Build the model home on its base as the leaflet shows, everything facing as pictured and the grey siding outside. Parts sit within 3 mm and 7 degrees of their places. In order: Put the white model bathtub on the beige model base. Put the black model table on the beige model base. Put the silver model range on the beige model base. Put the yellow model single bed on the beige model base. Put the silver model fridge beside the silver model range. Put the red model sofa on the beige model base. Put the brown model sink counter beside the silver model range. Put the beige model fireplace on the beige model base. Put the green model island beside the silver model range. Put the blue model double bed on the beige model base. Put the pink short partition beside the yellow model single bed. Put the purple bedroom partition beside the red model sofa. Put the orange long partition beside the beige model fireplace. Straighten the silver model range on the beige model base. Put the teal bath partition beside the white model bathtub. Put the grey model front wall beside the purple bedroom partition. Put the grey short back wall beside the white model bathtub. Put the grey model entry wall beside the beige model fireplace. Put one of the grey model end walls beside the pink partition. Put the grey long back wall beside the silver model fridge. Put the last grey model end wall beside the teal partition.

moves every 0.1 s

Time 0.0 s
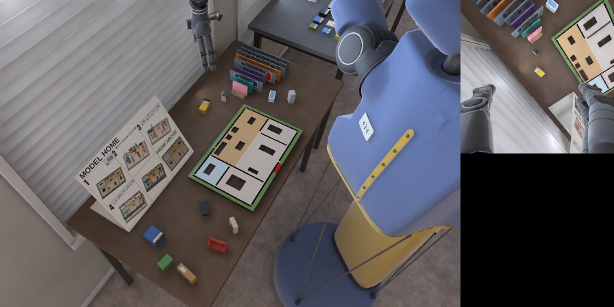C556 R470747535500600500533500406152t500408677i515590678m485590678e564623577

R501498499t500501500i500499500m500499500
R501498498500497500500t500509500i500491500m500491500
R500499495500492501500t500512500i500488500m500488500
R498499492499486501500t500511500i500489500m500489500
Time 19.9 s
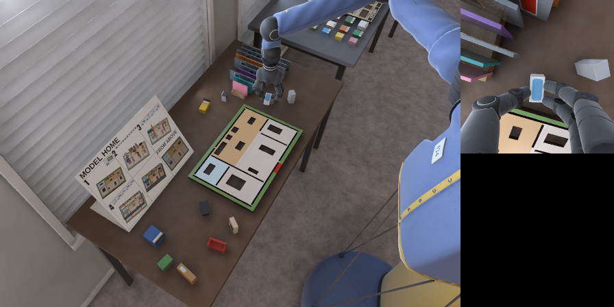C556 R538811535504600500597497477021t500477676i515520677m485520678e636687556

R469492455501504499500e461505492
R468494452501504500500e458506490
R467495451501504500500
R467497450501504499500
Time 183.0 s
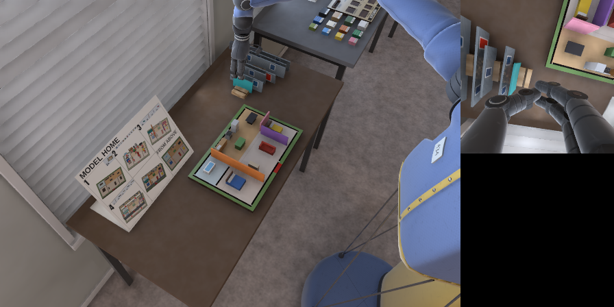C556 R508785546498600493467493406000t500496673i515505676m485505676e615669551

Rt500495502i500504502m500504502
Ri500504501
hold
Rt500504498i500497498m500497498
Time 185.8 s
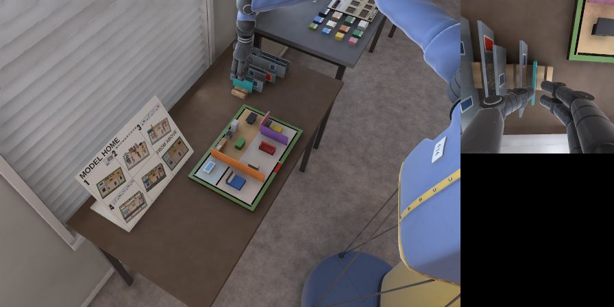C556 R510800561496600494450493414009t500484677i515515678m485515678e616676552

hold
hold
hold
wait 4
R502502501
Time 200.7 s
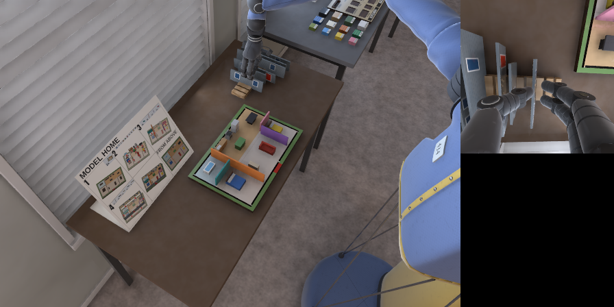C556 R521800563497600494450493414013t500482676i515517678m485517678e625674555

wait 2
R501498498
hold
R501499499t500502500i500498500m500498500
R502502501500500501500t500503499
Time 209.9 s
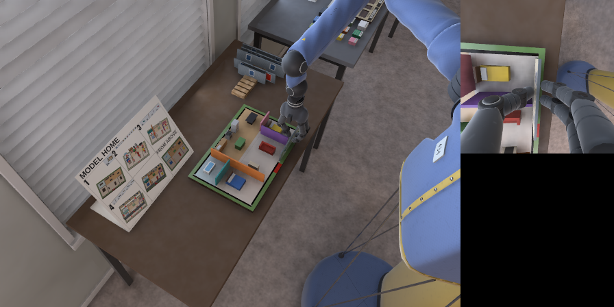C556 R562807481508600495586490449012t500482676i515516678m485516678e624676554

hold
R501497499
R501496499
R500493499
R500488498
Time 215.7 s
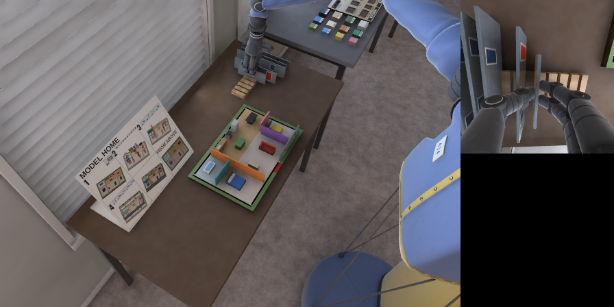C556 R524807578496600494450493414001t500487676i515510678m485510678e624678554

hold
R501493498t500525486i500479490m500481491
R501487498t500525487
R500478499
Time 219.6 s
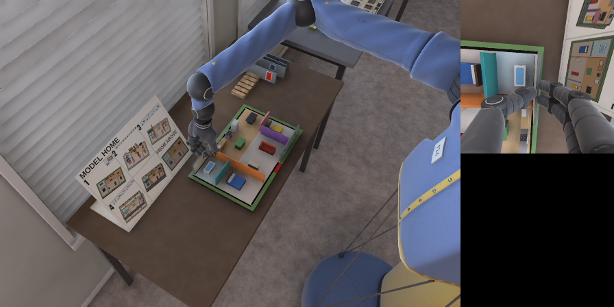C556 R472802455493600504413493550000t500488675i515510678m485510677e559683515

R501499499502500499500
R502500498507501497500e485495484
R502500497509502497500e479488478
R501500498506501498500e485489484
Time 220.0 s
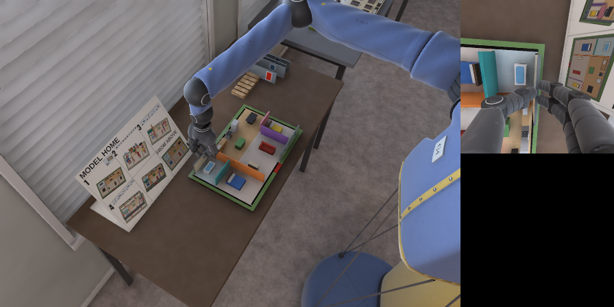C556 R472802455496599511414491550000t500488675i515510678m485510677e554680509

R501502499e491494491
R501502500502500500500
R501502499t500524487m500480490
R500501497501500499500
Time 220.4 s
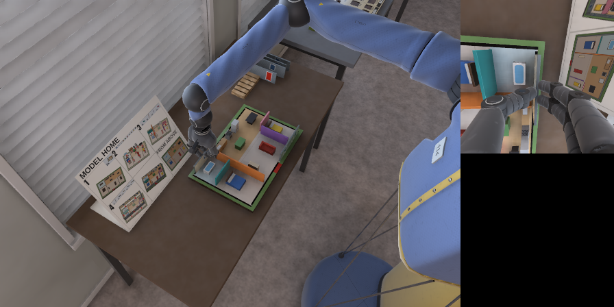C556 R473804455497599514414490550000t500488675i515510678m485510677e552678507

R500501496
R499500496500500500500
R500500498499500501500
R501501500498500501500
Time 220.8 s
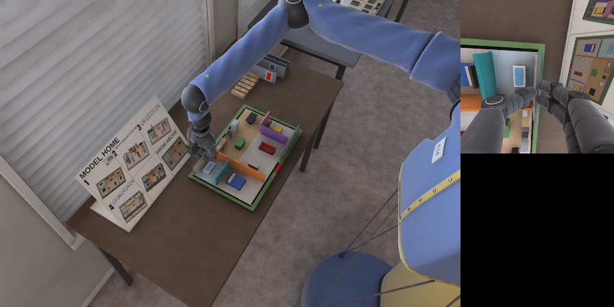C556 R472804454497599514414491550000t500488675i515510678m485510677e551678506

R502502501498500501500
R502503501498500502500
R502503500
R502503500499500501500
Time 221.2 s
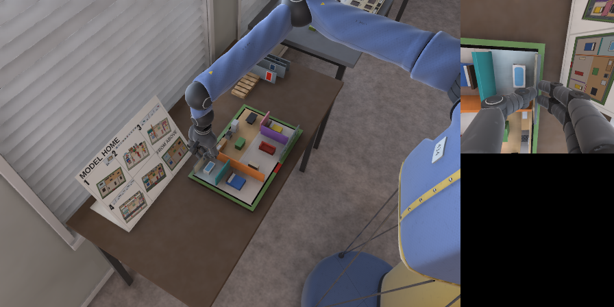C556 R472805454495599510414490550000t500488675i515510677m485510677e554680510

R501504501
hold
hold
R502499500
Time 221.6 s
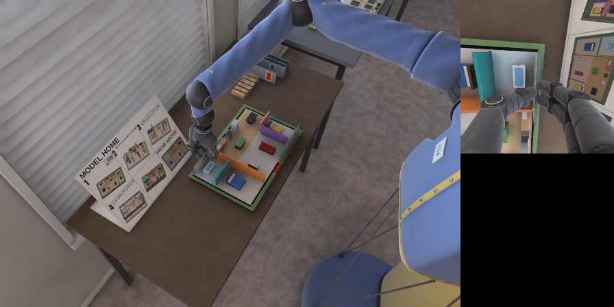C556 R472805455494599509414490550000t500488675i515510677m485510677e555680511

R502494500
R501491500
R501490499
R502493499
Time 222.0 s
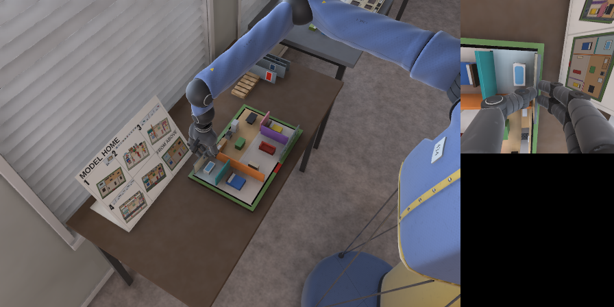C556 R473803455494599509414490551000t500488675i515510677m485510678e556679511

R502496500
hold
R500499499t500523488i500478489
hold
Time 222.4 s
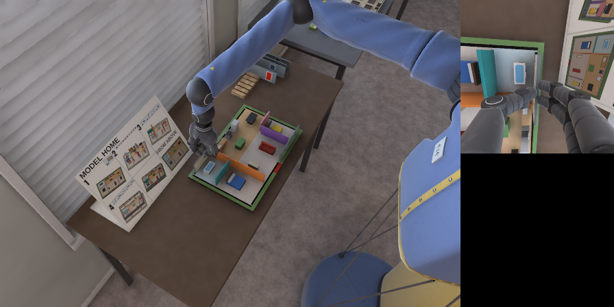C556 R473802455495599509414490550000t500488675i515510678m485510677e556678511

hold
hold
R501498498501500499500
R501498497503500499500
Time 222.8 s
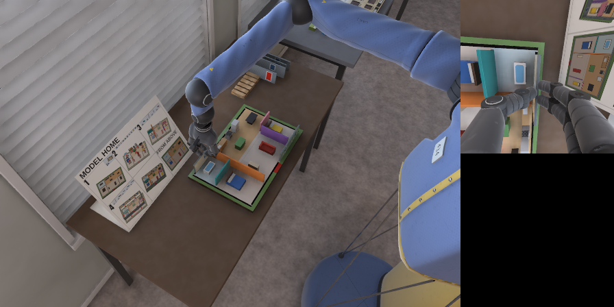C556 R473802455495599511414491550000t500488675i515510678m485510677e555678511

R500500497503500499500
R500503498503500499500
R500503498
R500501497
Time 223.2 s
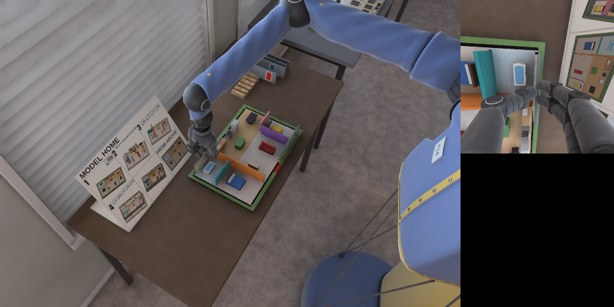C556 R473804454496599514414490550000t500488675i515510678m485510677e552679508

R500499497
R500499497
R500500498499500501500
R501501500498500501500
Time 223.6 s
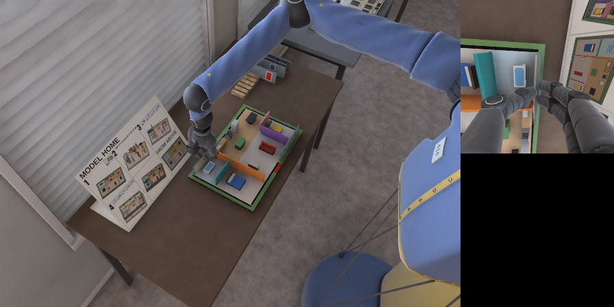C556 R472804454496599513414490550000t500488675i515510677m485510677e552679508

R502501501498500501500
R502502501498500502500
R502502501498500502500
R502502500e503502503
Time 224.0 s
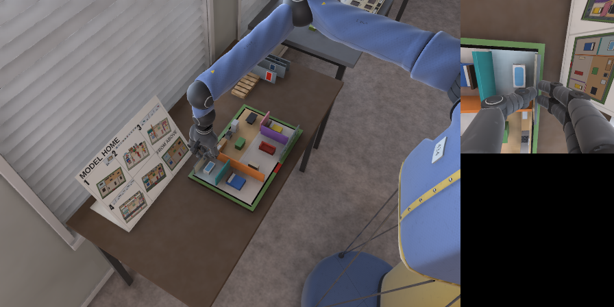C556 R473805455493599509414489550000t500488675i515510677m485510677e555680511

R501503500e499501499
hold
hold
Rm500479489
hold
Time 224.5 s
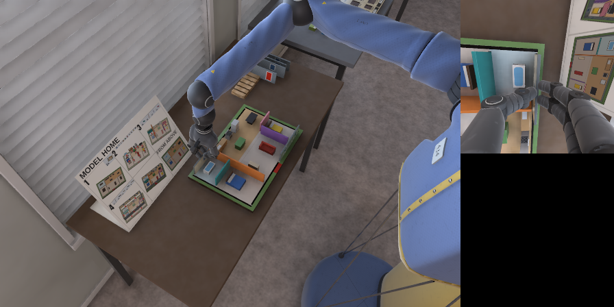C556 R472805455493599509414490550000t500488675i515510677m485510677e555680511

R502500499500500500500
R502496499
R502492500
R501489499
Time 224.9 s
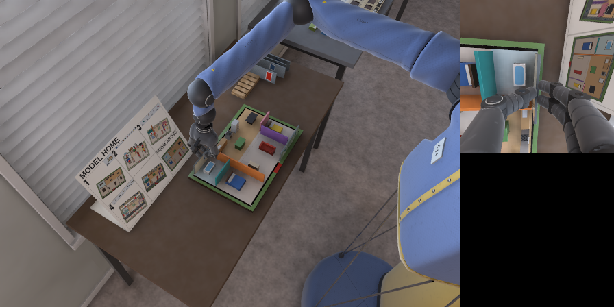C556 R473803455493599509414490550000t500488675i515510677m485510677e556679512

R501490499
hold
R501498498500501500500
hold
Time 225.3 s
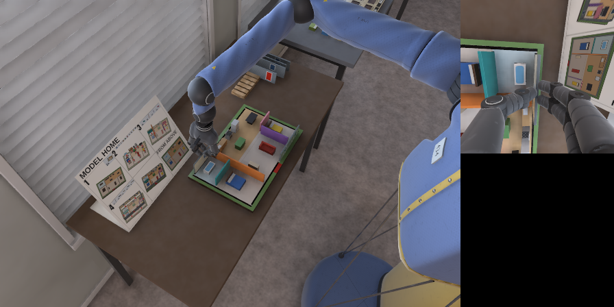C556 R473802455493599509415490551000t500488675i515510677m485510677e556678512

hold
hold
R501499498501500500500
R500499497503500499500
R500501497504500498500
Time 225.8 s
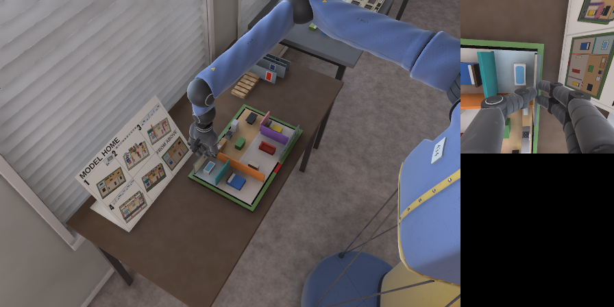C556 R473802455494599511415489551000t500488675i515510677m485510677e555678511

R500503497503500498500
R500503497
R500501497
R500500497
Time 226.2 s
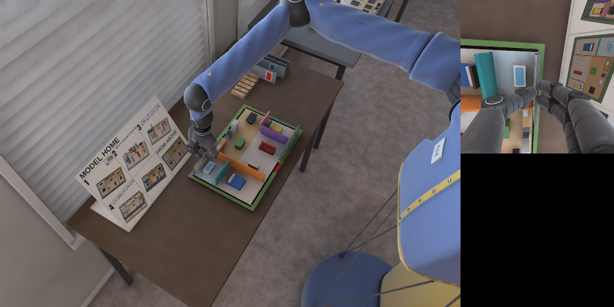C556 R472804454496599513415489551000t500488675i515510677m485510677e553679508

R500499497
R500499498499500500500
R501500499498500501500
R502501500498500502500
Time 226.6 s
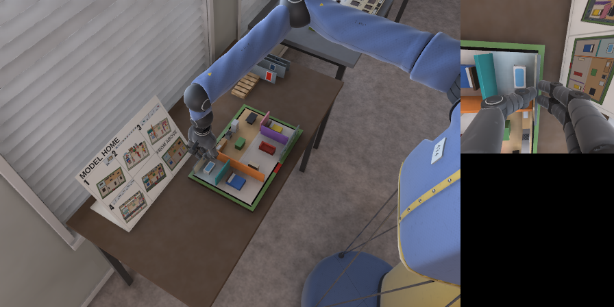C556 R472804454495599512415490551000t500488675i515510677m485510677e553679509

R502502501497500502500
R502503501
R501503500499500501500
R501502499t500522489
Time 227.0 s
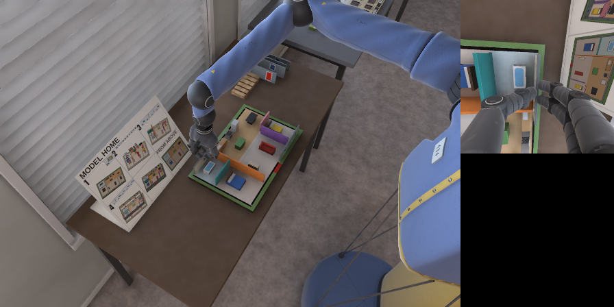C556 R473805454493599509415489551000t500488675i515510677m485510677e556680511

hold
hold
R501499499
hold
hold
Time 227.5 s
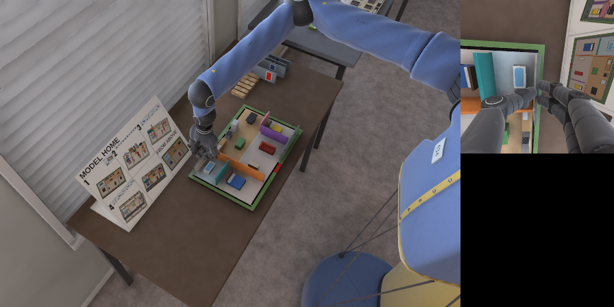C556 R473805454493599509415489551000t500488675i515510677m485510677e556680512

R501499499
R501498499
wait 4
Rt500512495i500489495m500489495
Rt500501500i500499500m500499500
Rt500499500i500501500m500501500
Rt500497500i500502500m500502500
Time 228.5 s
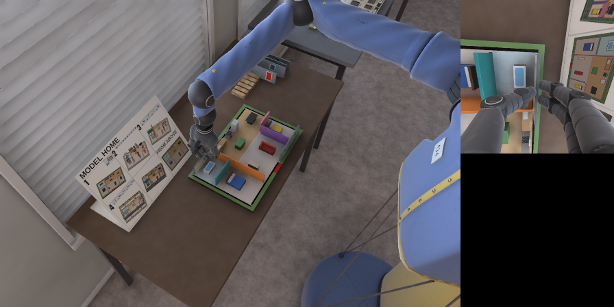C556 R473805454493599509415489551004t500486676i515512678m485512678e556680512

Rt500497499i500503499m500503499
Rt500497499m500503499
Ri500503500
Rt500499501i500503501m500503501
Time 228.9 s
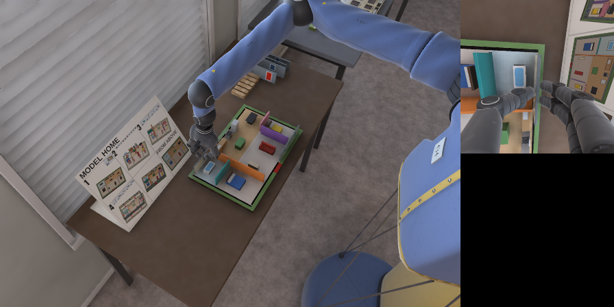C556 R473805454493599509415489551009t500483675i515514677m485515677e556680512

Rt500499501i500503501
R501500499t500499501
R501498499
R500492499t500499500i500501500m500501500
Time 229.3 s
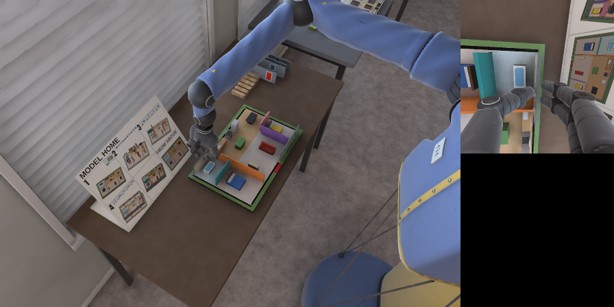C556 R473805454493599509415489551012t500482676i515517678m485517678e556681512

R501485501500499500500
R503479506500497500500
R508481519500493500500
R515488535499488499500e525491525
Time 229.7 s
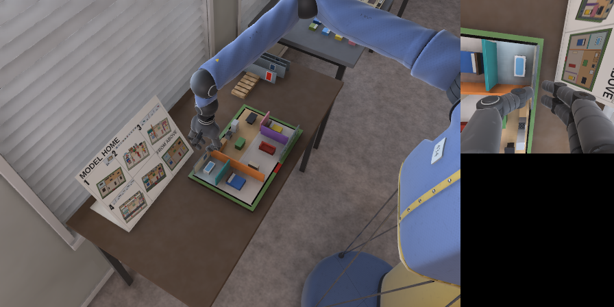C556 R475797461492599508411489544013t500481676i515517678m485517678e560676516

R518495547499484499500e533492530
R519497553499482500500e538494532
R521498554499482500500e538494531
R521498554499481500500
